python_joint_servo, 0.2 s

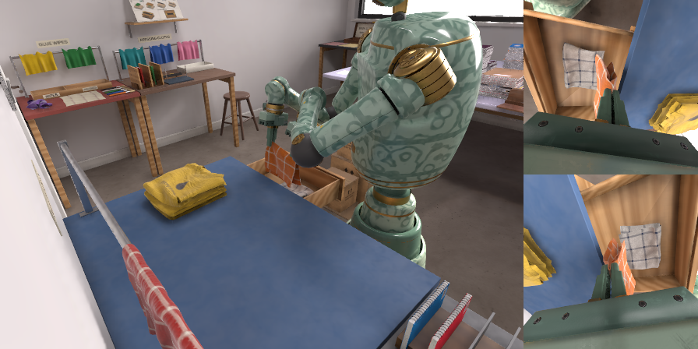R joints 26 12 -18 114 145 152 15, 442 -151 867, 13 21 -97, -73 -64 -24, 4. L joints 60 1 -85 107 89 -137 97, 351 -58 865, 29 3 -96, 73 64 24, 2. Torso joints 323. Base. Camera 356 978 1376, 10 -86 -50, -100 -9 -4
right.servo_j([0.447, 0.201, -0.313, 1.994, 2.529, 2.651, 0.269])
right.gripper.move(0.004)
left.servo_j([1.041, 0.022, -1.482, 1.873, 1.555, -2.398, 1.702])
left.gripper.move(0.002)
torso.move(0.323)
base.move(0.000, 0.000, 0.000)

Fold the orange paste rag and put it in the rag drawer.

right.servo_j([0.332, 0.070, -0.192, 1.963, 2.541, 2.438, 0.246])
right.gripper.move(0.006)
left.servo_j([0.995, 0.013, -1.545, 1.811, 1.413, -2.361, 1.643])
left.gripper.move(0.000)
base.move(0.000, 0.000, -0.001)
